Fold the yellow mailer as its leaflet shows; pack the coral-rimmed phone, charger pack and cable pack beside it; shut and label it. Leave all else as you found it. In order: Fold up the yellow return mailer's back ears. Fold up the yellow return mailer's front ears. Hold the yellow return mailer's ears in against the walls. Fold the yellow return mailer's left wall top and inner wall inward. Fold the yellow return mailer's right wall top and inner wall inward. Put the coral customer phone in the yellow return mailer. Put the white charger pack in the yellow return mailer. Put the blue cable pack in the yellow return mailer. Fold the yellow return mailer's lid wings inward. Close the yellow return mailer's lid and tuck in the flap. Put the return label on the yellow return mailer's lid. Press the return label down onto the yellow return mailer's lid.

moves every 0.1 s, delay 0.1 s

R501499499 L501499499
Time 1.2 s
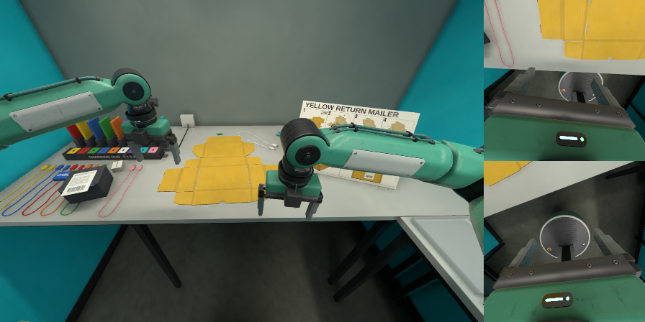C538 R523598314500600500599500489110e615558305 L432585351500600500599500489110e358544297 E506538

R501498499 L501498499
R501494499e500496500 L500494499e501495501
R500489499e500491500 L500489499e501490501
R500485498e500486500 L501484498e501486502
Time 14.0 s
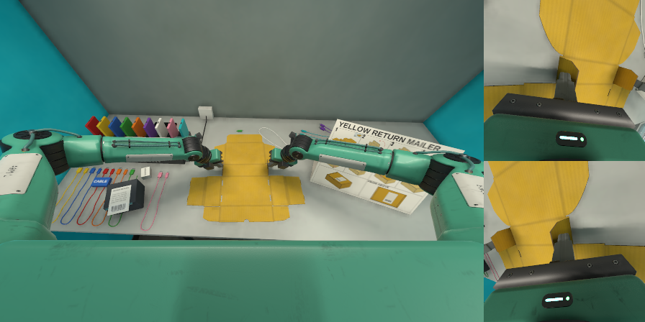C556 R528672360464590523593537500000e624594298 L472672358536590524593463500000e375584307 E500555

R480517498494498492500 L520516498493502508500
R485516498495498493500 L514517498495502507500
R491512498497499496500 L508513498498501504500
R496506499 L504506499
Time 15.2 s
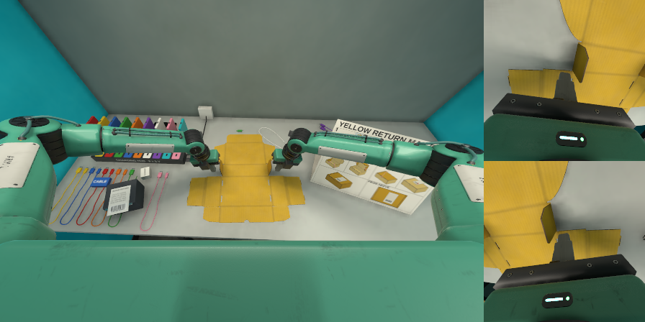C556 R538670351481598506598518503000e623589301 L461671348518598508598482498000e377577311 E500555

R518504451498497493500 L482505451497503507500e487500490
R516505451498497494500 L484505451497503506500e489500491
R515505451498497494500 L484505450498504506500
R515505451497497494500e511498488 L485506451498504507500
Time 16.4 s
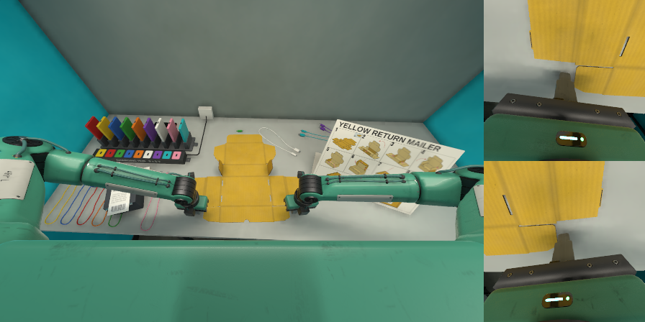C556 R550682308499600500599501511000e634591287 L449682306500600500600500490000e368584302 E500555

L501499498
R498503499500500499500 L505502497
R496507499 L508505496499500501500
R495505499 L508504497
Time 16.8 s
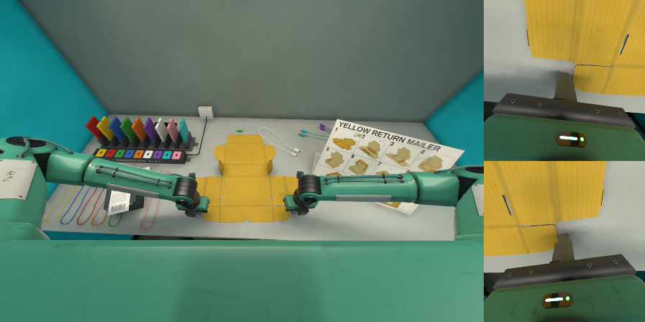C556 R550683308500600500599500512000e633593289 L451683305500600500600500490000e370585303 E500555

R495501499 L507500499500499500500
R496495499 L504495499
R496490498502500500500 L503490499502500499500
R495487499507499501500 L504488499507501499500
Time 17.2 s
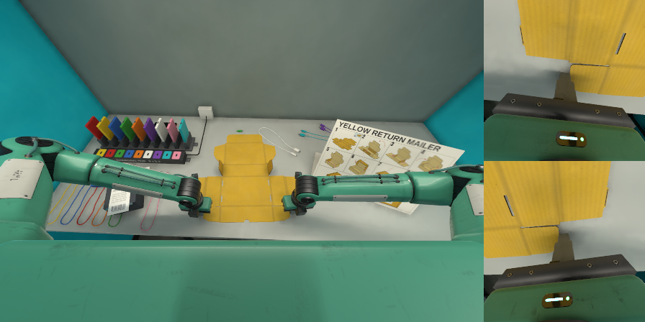C556 R549682308501600501599499511000e633593289 L452682305499600500600501491000e371586304 E500555

R494487499513499503500 L505487499513501498500
R493487498516500506500 L506487499516500495500e492503492
R492487498516500509500 L508487499516500491500e488505487
R490488499515501511500 L509488499515499489500e487508483
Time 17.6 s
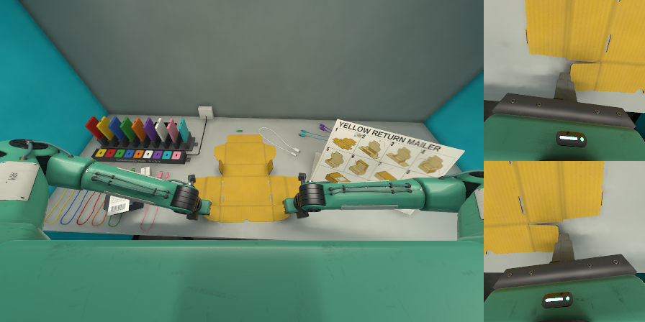C556 R548677308497598519599501511000e635593285 L454677305503598518600499491000e369586302 E500555

R488489499514503512500 L510489499514497488500e488510482
R487489499509508512500 L511491498509492488500
R487491498503511513500 L511493498503489488500
R486494498499509515500e506499490 L513494498500491485500
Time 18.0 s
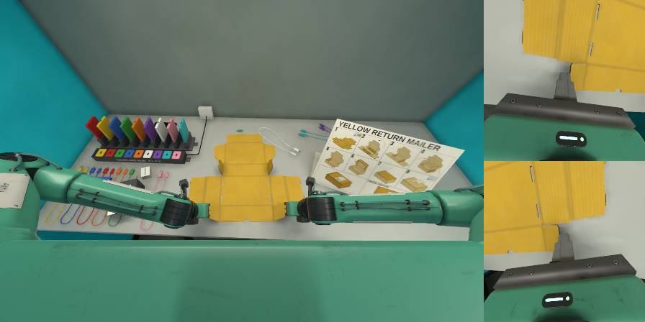C555 R544672308484592535599515503000e640593278 L457673305515592535599484499000e364590295 E500555

R484495499498505516500e506496492 L515495499498495484500
R482494499497500515500 L517494499497500485500
R480495498496496512500 L520495499496504488500
R475499499494494505500 L525499499494506494500e513498516
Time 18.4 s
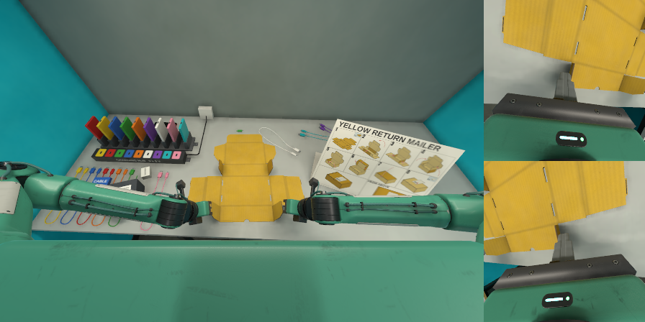C556 R537670308466588532593536498000e642593274 L464671305533588533593464505000e360591290 E500555

R472505500493494499500 L528504500493506501500e528500531
R472511500492495494500 L528511500492505506500e537503537
R475515499492497492500 L526515500492504508500
R480517498493498492500 L521517499493502508500
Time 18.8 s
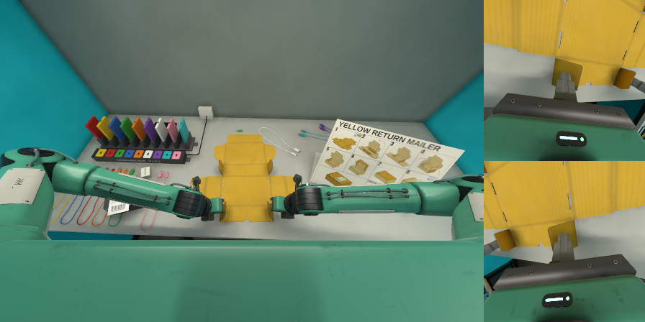C556 R525673308467592520594534501000e634596284 L476674305533592521594466501000e370591300 E500555

R485517498495498493500 L515517498495501507500
R491513498498499496500 L508513497498501504500
R497506498 L503506498499501501500
R503493499499500501500e504492502 L496492499499500499500
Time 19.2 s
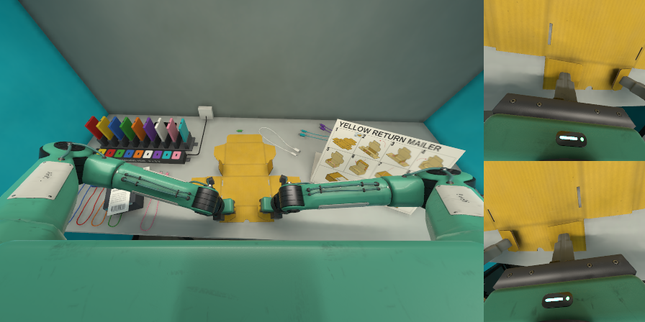C556 R520680307474596514597526501000e623602293 L481680305525596514597474501000e382595308 E500555

R510480499498499501500e512481501 L489480500498500499500
R523475500497499498500 L476476500497501502500
R534478502496499495500 L467478499498501505500e477471495
R529485510492499494500 L473484498504500505500e484481495
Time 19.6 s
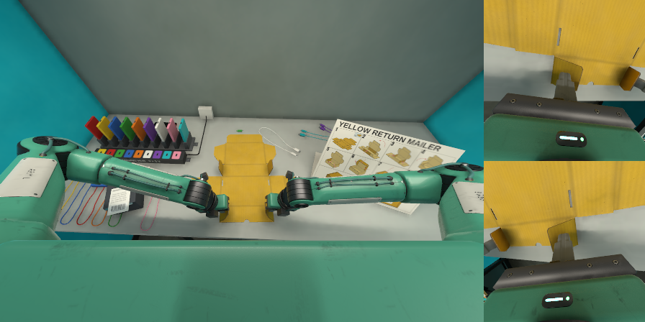C556 R529671308476597509597524501000e631593291 L472671305523597510597477501000e374586306 E500555

R518492519488499495500 L485489499512499505500
R511496525486498495500 L492493500516498505500
R507497526486498495500 L494494500516498504500
R503497526487498495500 L495493499517498504500
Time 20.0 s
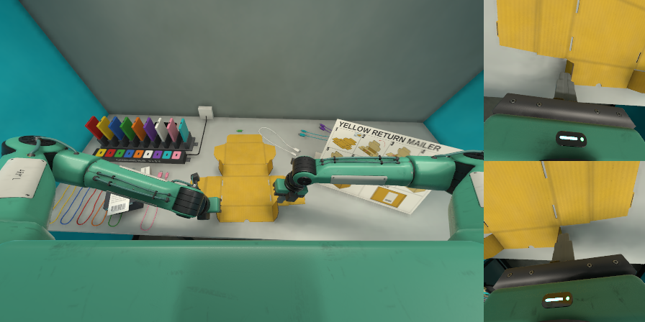C556 R535669316483598492599517500000e630587295 L468668305517595528598483500000e373586305 E500555

R500498525487499495500 L496492499517498504500
R497499524487499496500 L499493499517498504500e514515504
R494499526486499496500 L501494499517498505500
R493500526487498495500 L504494500516499504500
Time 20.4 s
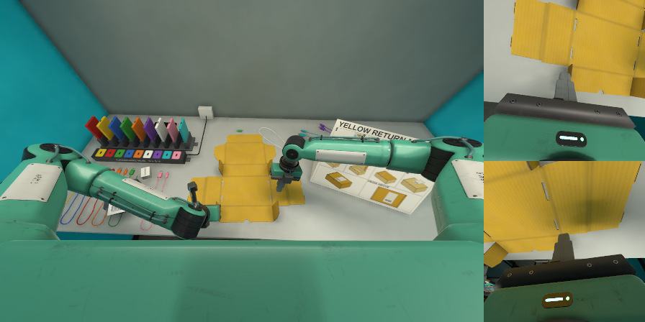C556 R534668327489595472599511499000e622586304 L467665305510586551599489499000e376593305 E500555

R493500526487498495500 L506494500516499504500
R493500525487499495500 L506494500517498504500
R493500525487499495500e460503522 L508494500517498504500
R493500523489498496500 L509493501517498504500e525522501
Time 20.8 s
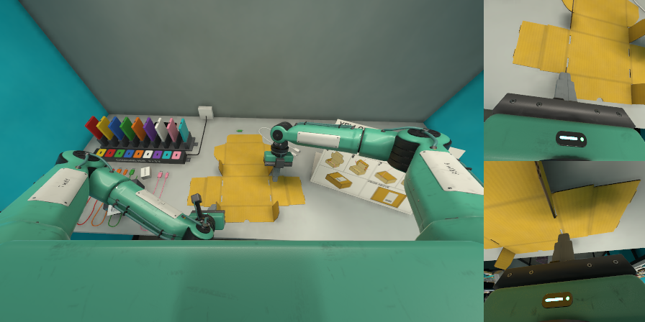C556 R531668339497588452600503500000e607588313 L469663305504571570600495499000e386602306 E500555

R495499519491499497500 L508494501515498504500e520523495
R497500510495500498500 L504496499509499503500e510515494
hold
R500499499 L500499498501500500500
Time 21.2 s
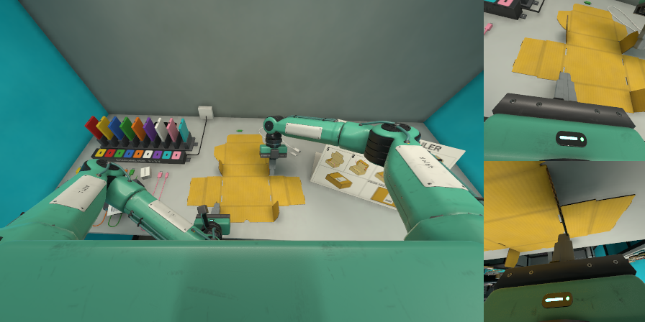C556 R529668346501582442600500501000e594589319 L472661306499558582600501501000e394611305 E500555

hold
hold
R500499499500500500540 L500499500500500500540
hold
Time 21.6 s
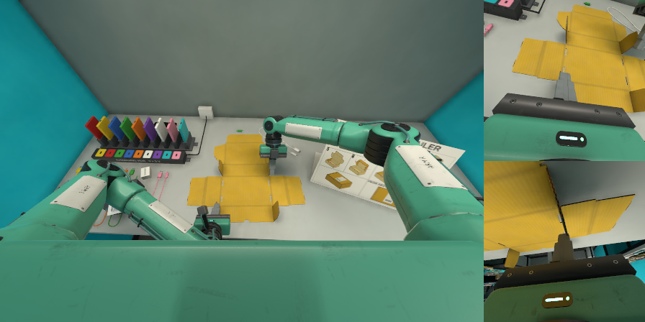C556 R529668346501582443600500501010e594589320 L472661306499557582600500501000e394612305 E500555

hold
hold
hold
hold
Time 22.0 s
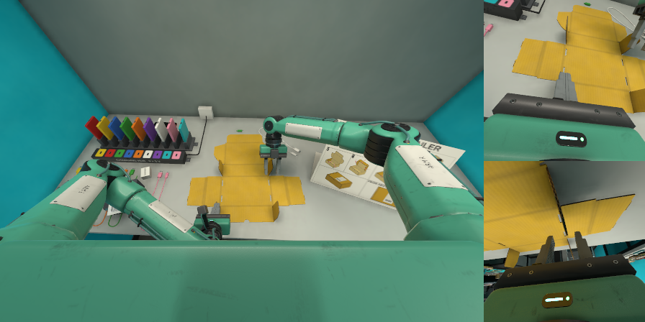C556 R529668346501582443600500501040e594589320 L472661306499557582600500501010e394612305 E500555

hold
hold
R500500500 L500501499501500500500
R500502507 L501506499507500500500e500511492
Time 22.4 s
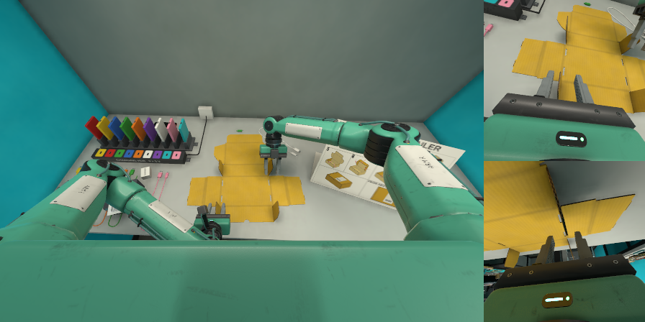C556 R529668346501582443600500501040e594589320 L472661306499557582600500501040e394612305 E500555

R499503514500499500500 L501512499513500500500e501521483
R499504517 L500514499515500500500e501523480
R499504518 L500514499516500500500e501523479
R499505518 L501514499516500500500e501522479
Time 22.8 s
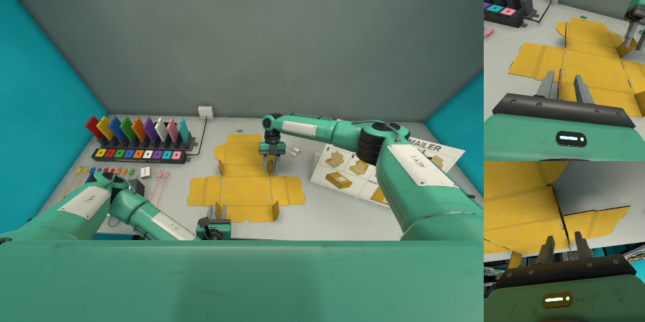C556 R529670352501582442600500502040e589590321 L472666306499542591600500501040e395619299 E500555

R499504519 L501515499516500500500e502521478
R500504517 L501515499515500500500e502520478
R500503513 L500513499514500500500e502517480
L500508498509500500500e501510487
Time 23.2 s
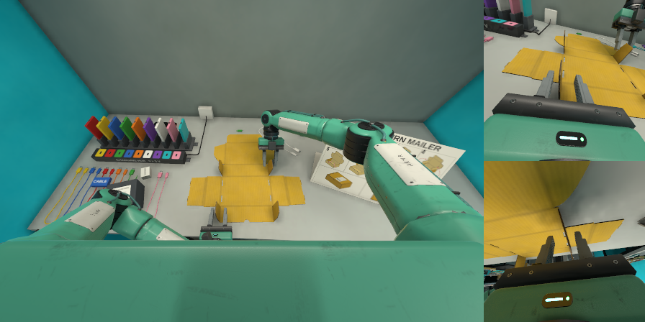C556 R528672361501582442600500502040e580591323 L472673306498517599600500502040e396630287 E500555

R500500501
hold
R500499499
L500499500
hold
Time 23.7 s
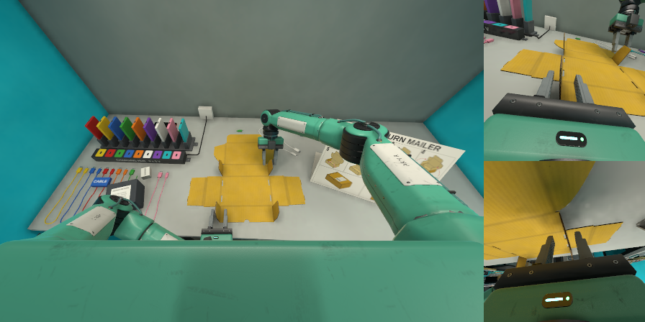C556 R528673361501582442600500502040e579592323 L472674306498514599600500502040e396631286 E500555

hold
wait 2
R500499498500500500460 L500499499500500500460
hold
hold
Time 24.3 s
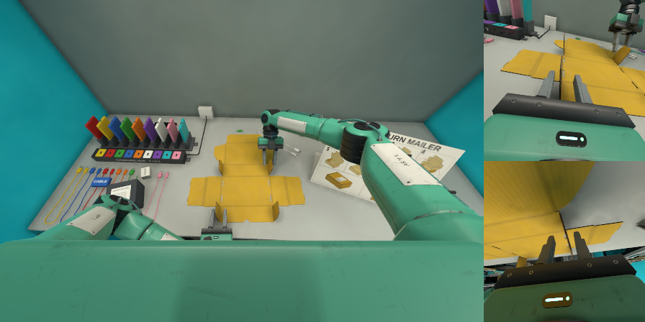C556 R528673361501582442600500502026e579592323 L472674306498514599600500502025e396631286 E500555

hold
L500500499
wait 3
R497499496 L497499497497500500500
R494498491 L493498494492500500500e484497492
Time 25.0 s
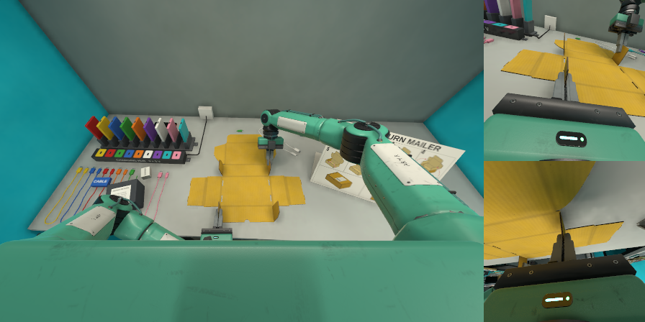C556 R528673361501582442600500501002e579592323 L472674306498514599600500502002e396631286 E500555

R489498486501499500500 L488498491486500500500e473495485
R486498483503499500500 L485497490483500500500e468494481
R488497484507499500500 L487498493482500500500e471493483
R493496487512499500500 L492498498482500500500
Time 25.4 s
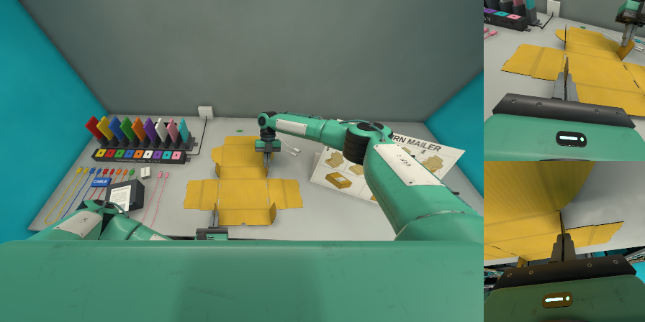C556 R524672356501583444600500501002e582591323 L468673303499532595600500501002e386629280 E500555

R497495489515499501500 L496498502481499500500
R499495489517499501500 L498499504481499500500
R500495489518499501500 L499499505481500500500
R499496488518499501500 L498500505482500500500e493485511
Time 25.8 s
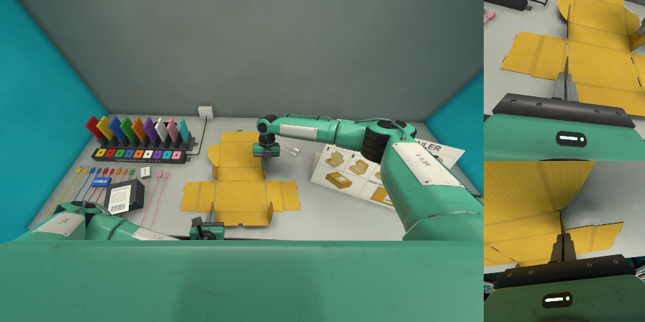C556 R522671352501593464600500501002e593587321 L466672304499556583600500501002e379625279 E500555

R499497488518499500500 L498500505482499500500
R499497488518499500500e515490496 L498501506482499500500
R499498488517499500500 L499502506483499500500
R498499488517498501500 L498502506483499500500
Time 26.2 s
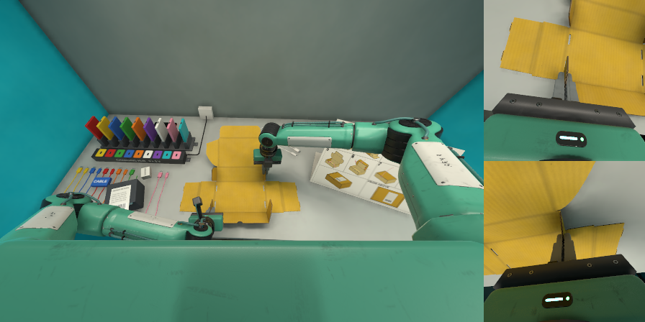C556 R522669348500600492600500501002e602583318 L465672306500577564600499501002e375619283 E500555

R498500487517498501500 L498503506482499500500
R498500487517499500500 L498504506482500501500e499487513
R498501487517499500500 L499505505483500501500e501488513
R498502488517498500500 L499505505483499500500e501490511
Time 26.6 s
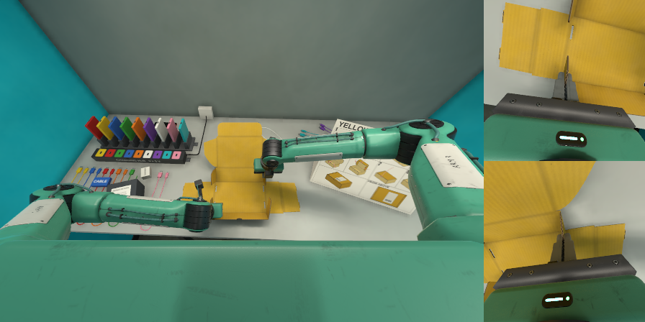C556 R521669343500597523600500500002e607584315 L464672309500593538600500500002e373612289 E500555

R498503487517498500500 L499506505483499500500e501492509
R498503487517498500500 L499507505483499500500e503493509
R498504488517498500500 L499507504483499500500
R498505489517499500500e496518495 L499508504483500500500
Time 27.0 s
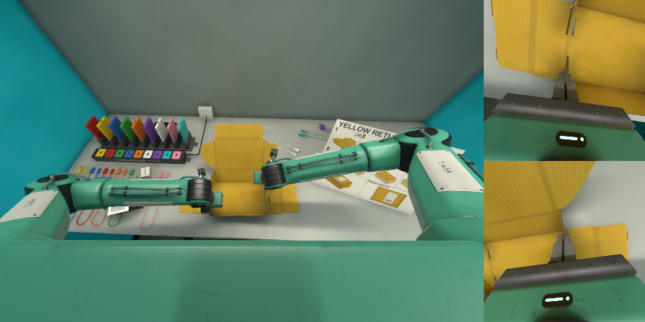C556 R521670339500589546600500501002e608588313 L464673310500599515600500501002e373609292 E500555

R498506490517499500500e494519495 L499509504483500500500
R498507490517498500500e493520494 L498509503484500500500
R498508490517498500500e492521494 L498507501491500500500
R498508491516499500500
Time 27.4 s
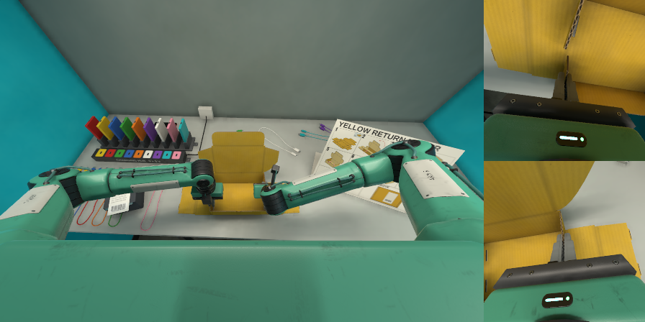C556 R521672334499571571600500501002e605599310 L464676312500599485600500501002e376607295 E500555

R498507493515499500500 L499504498
R498505495513499500500 L499504498
R498503497508499499500
R499502499
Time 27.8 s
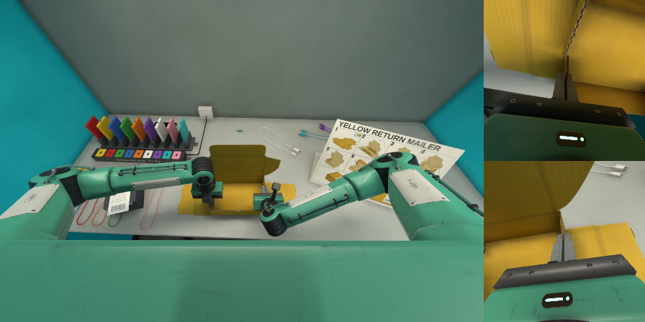C556 R520673332498555583600501501002e603605307 L463675312500599485600500501002e376607296 E500555

hold
hold
L499504499501499500538
hold
R500502499503500500500
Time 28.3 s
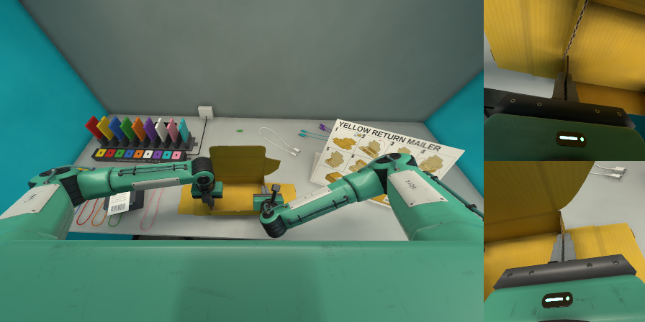C556 R520673332498555584600500502002e603606307 L463676312500599485600500502012e376607295 E500555

hold
R501503500
hold
L500493500
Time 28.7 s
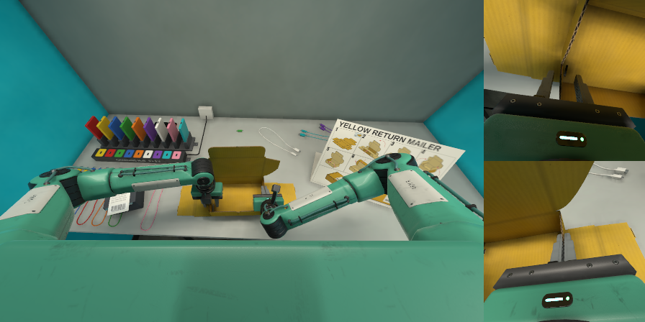C556 R520673332497554584600501503002e603606307 L463677312500599486600500502040e376608295 E500555

L500481502
L500470504
L500465505
L491471508501501500500
